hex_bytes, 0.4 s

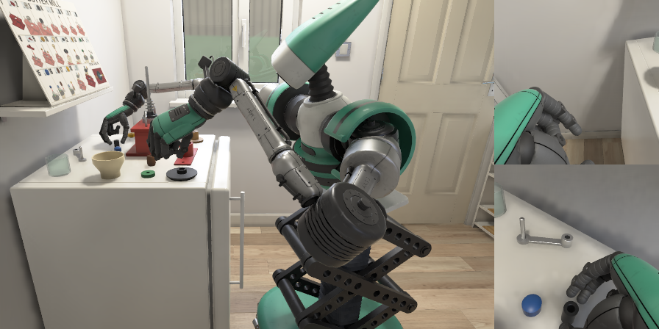R -472 344 1160, 12 90 -41, -95 -1 -31, 29, tips 15 25 124, 24 69 125, 6 70 125, -10 40 65, -22 39 59. L -166 228 677, -18 91 38, 92 1 39, 18, tips 15 -23 124, 15 -70 126, 7 -43 74, -10 -40 66, -22 -39 60. Base. Camera 1219, 1 35 94, 100 -2 0

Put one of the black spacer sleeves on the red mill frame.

7FE7FC806800800800C1480183B7FA7FC7DB7FD7FB7E07FD7FB7FF7F27FA8087EC800800800800800800CDF800800800800800800800800800800800800800800800800800800
